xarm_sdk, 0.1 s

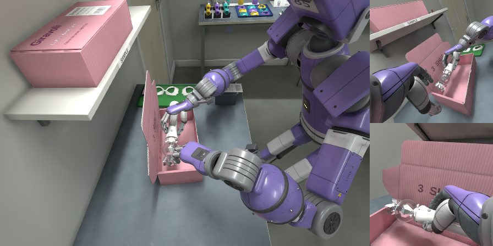R 574 8 932, 30 49 -82, 94 0 34, 35, tips 18 20 124, 21 71 125, 4 70 126, -13 66 122. L 506 225 1024, 13 -24 -96, -70 66 -26, 60, tips 14 -9 124, 21 -84 125, 4 -84 125, -13 -85 122. Base. Camera 523 555 1552, 0 -69 -73, -100 7 -6
right.set_servo_cartesian([574.2, 8.1, 932.2, 157.1, -27.6, 101.1])
right.set_gripper_position(314)
right.move_thumb(18.2, 20.1, 124.4)
right.move_index(20.9, 71.3, 124.8)
right.move_middle(3.6, 69.8, 126.2)
right.move_ring(-12.9, 66.0, 122.2)
left.set_servo_cartesian([505.8, 224.9, 1024.0, -164.8, -4.7, -134.8])
left.set_gripper_position(529)
left.move_thumb(14.4, -9.3, 123.9)
left.move_index(21.3, -83.9, 125.4)
left.move_middle(4.1, -84.2, 125.1)
left.move_ring(-12.9, -84.6, 122.0)
base.move(0.0, 0.0, 0.0)

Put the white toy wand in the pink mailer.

right.set_servo_cartesian([582.2, 10.5, 901.0, 156.9, -27.9, 100.9])
right.set_gripper_position(181)
right.move_thumb(18.1, 44.8, 117.5)
right.move_index(20.4, 62.6, 123.0)
right.move_middle(4.5, 56.3, 121.3)
right.move_ring(-12.9, 65.3, 122.1)
left.set_servo_cartesian([505.6, 224.7, 1024.0, -164.7, -4.8, -134.8])
left.set_gripper_position(530)
left.move_thumb(14.6, -9.0, 123.9)
left.move_index(21.2, -83.4, 125.4)
left.move_middle(4.1, -83.7, 125.2)
left.move_ring(-12.8, -84.0, 122.1)
